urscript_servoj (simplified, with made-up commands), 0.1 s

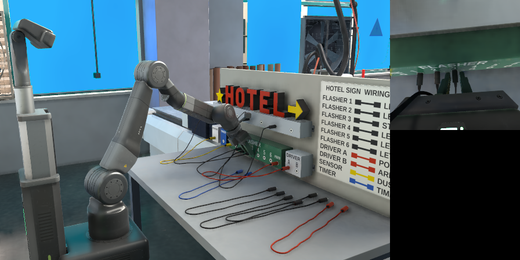R joints -14 36 78 -15 32 24, 716 63 929, 57 0 -82, 0 -100 0, 21. Torso joints 337. Base. Camera -210 -1261 1383, 44 87 -21, 89 -45 -2
servoj([-0.2375, 0.6335, 1.3676, -0.2603, 0.5639, 0.4202])
rq_move(205)
set_torso([0.337])
set_base([0.000, 0.000, 0.0000])

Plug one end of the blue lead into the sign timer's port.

servoj([-0.2391, 0.6243, 1.3728, -0.2608, 0.5684, 0.4215])
